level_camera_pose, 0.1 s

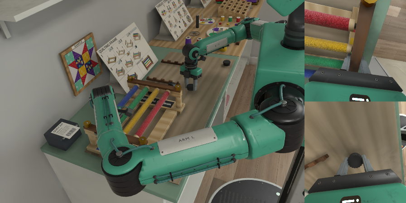R 129 816 1148, -2 100 -8, 74 -3 -67, 42. L -233 736 733, 0 100 0, -44 0 -90, 28. Base. Camera 1677, -6 61 79, 99 10 0
R532704537498600492574497433042 L442684433500600500456500410028 B500500500

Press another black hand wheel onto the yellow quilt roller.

R525697536484592464566483427033 L442684433500600500456500410000
